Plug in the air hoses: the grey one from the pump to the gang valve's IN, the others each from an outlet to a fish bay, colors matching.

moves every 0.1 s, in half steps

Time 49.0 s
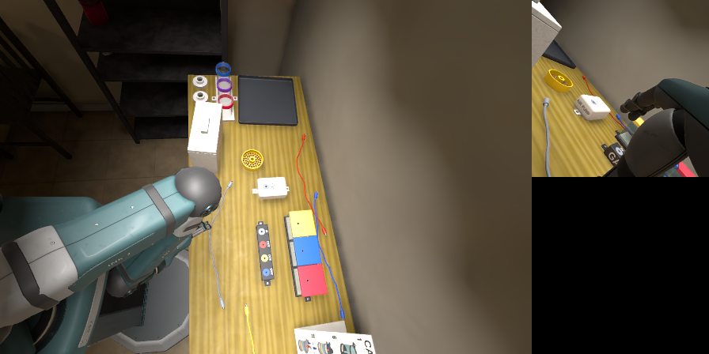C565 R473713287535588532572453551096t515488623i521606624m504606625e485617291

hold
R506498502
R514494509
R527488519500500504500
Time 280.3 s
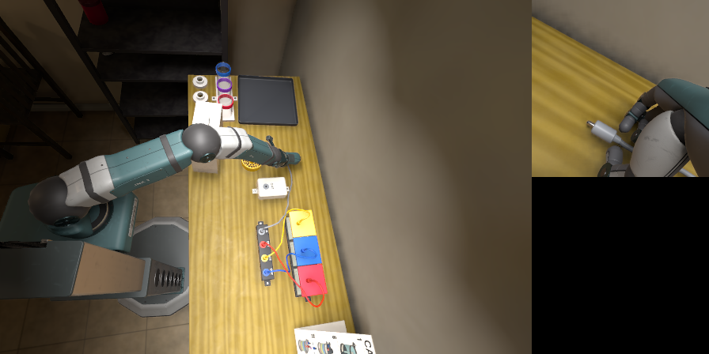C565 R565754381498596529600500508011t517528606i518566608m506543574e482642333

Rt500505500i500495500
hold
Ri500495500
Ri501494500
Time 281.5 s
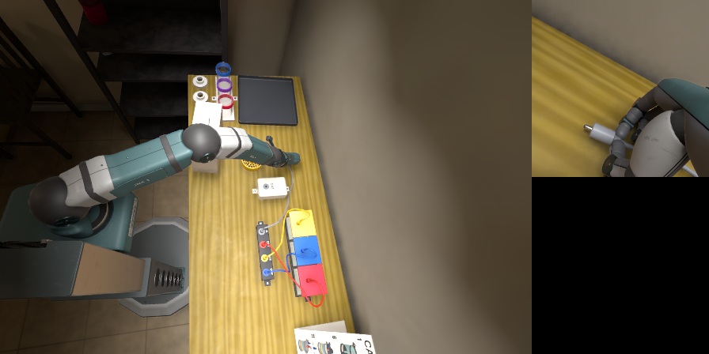C565 R565754381498596529600500508000t518536606i520552608m506543573e482642333

Rt502514493i503487491m500500497
Rt501509496i501491495m500500497
Rt501508496i501492495m500500497
Rm500500497
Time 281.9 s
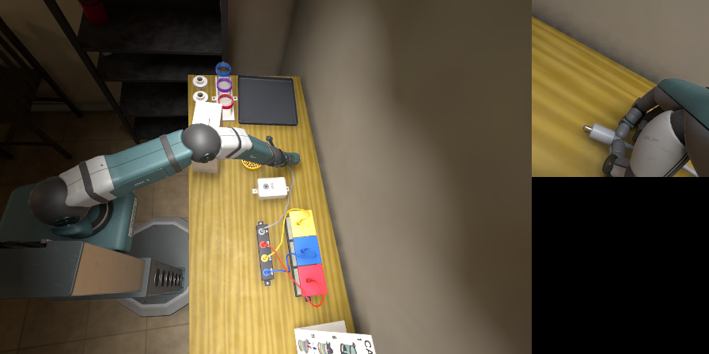C565 R565754381498596529600500508000t518536606i521552608m506543569e482642333

Rm500500497
hold
Rm500500497
hold
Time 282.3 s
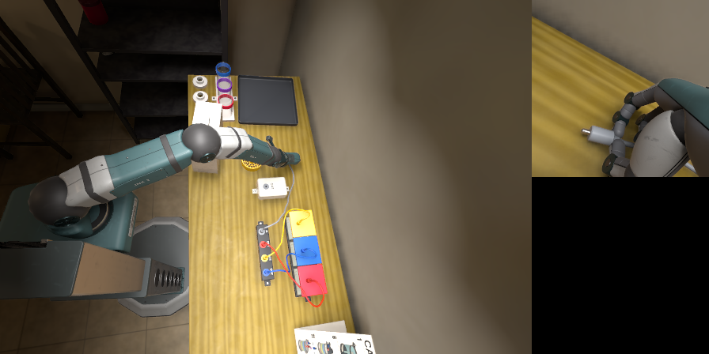C565 R565754381498596529600500508000t518536606i523551608m506543566e482642333

Rm500500497
hold
hold
R498490499m500501499
R498478499
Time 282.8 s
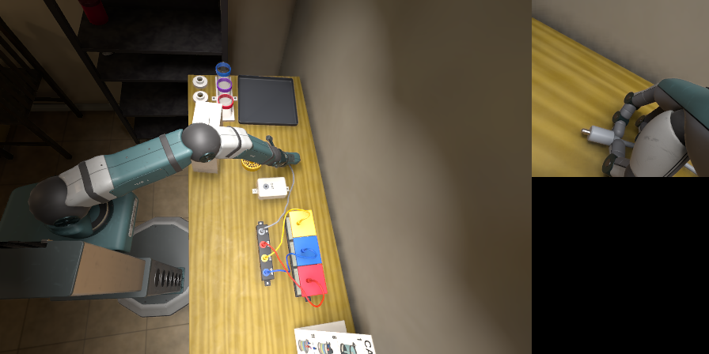C565 R565752380498596529600500508000t518536606i523551608m506544563e482641333

R498462499
R498452499498498499500
R497446494495494497500
R492448486491490495500
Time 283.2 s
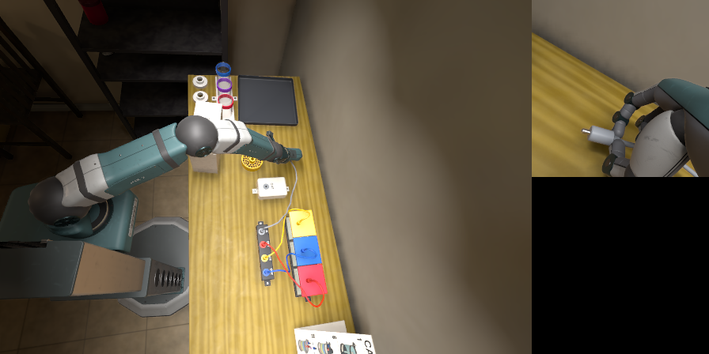C565 R564742379499596527599499511000t518536606i523551608m506544563e481632332

R486452476489484491500
R482460470483480489500
R480468466480476487500
R477476462480476487500
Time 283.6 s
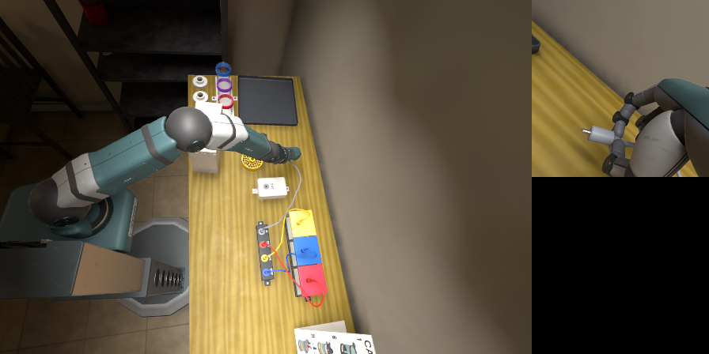C565 R561734372504599515596492526000t518536606i523551608m506544563e478621329

R477478462478476486500
R477478462478476486500
R479478463477476487500
R477478462477476487500
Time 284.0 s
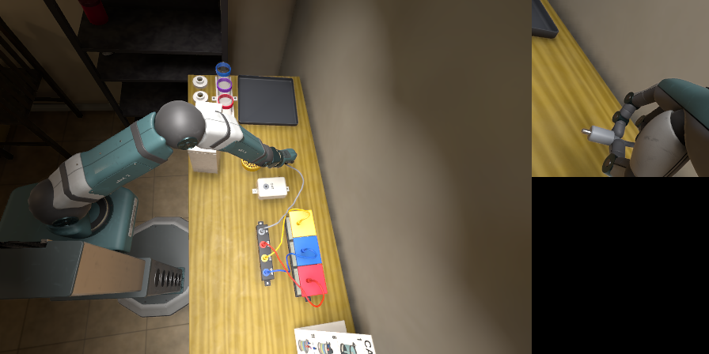C565 R556730364513599500589488545000t518536606i523551608m506544563e475613326

R478480461477476487500
R478478461476476486500
R477478462476476486500
R477478462476478486500
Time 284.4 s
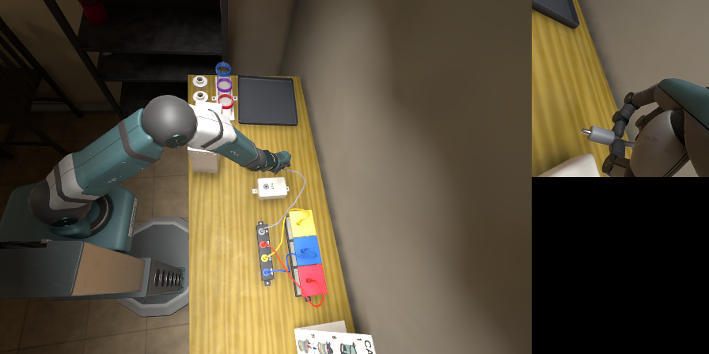C565 R552725355525596487578488562000t518536606i523551608m506544563e472605323

R477480462476478486500
R478480461476478486500
R478480461476478486500
R478480461476478486500
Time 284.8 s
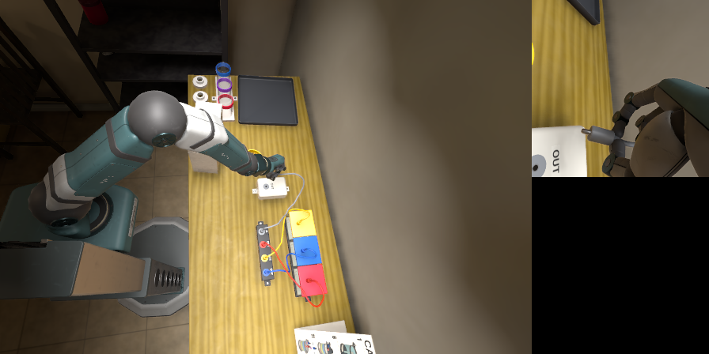C565 R548720346538589475565493576000t518536606i523551608m506544563e468599319

R476480461476480486500
R477480462476480486500
R481482464476482489500
R485484469480486491500
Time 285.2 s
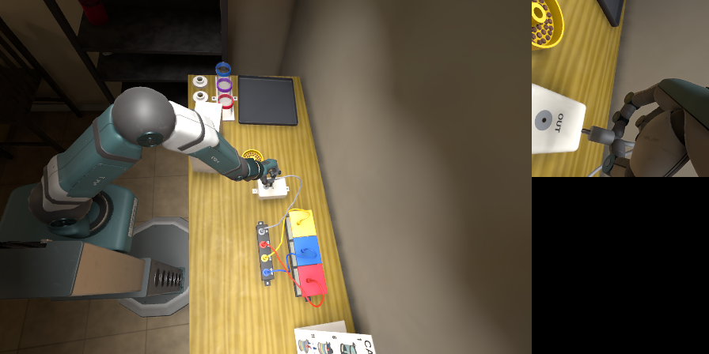C565 R543716338550580467553502585000t518536606i523551608m506544563e465594316

R489490478488490493500
R493494487493494496500
R497496494
R499500497497500501500
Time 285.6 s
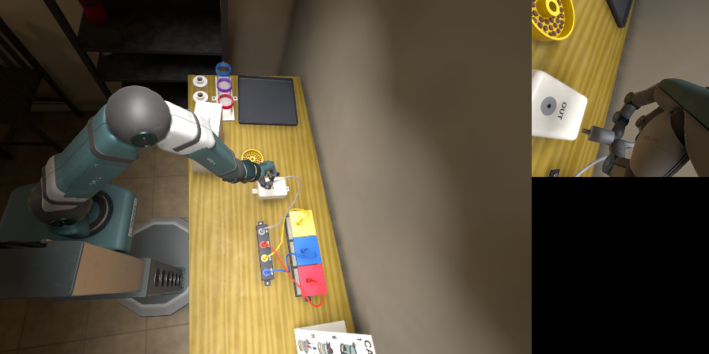C565 R542714336554577465550505587000t518536606i523551608m506544563e463592315

hold
R501500498500500500500
R500500500
R499500502500500496500
